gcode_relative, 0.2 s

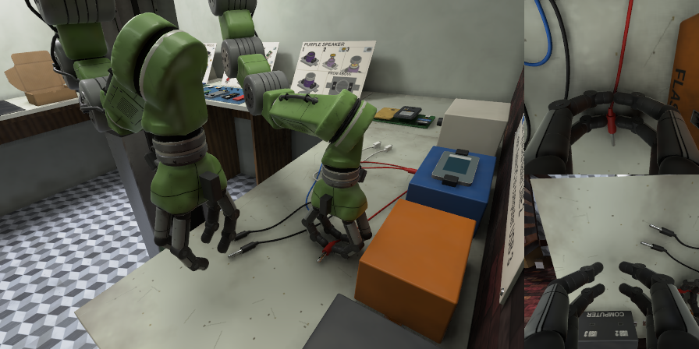R 422 -270 958, 0 0 -100, 0 100 0, 21, tips 18 -19 147, 18 19 147, -18 19 147, -18 -19 147. L 529 -50 849, 0 1 -100, 99 -10 0, 0, tips 18 9 130, 18 -4 132, -18 -12 131, -18 13 130. Base. Camera 695 -443 1244, -57 66 -48, 78 63 -7

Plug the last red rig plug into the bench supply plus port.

T1 G91 G1 X0.0 Y0.0 Z0.0 A0.0 B0.0 C0.0 S21.4
T2 G91 G1 X0.4 Y0.4 Z1.4
T2 M100 (thumb) 0.0 -11.1 -8.6
T2 M100 (index) 0.0 14.6 -14.6
T2 M100 (middle) 0.0 15.5 -13.3
T2 M100 (ring) 0.0 -15.0 -12.4
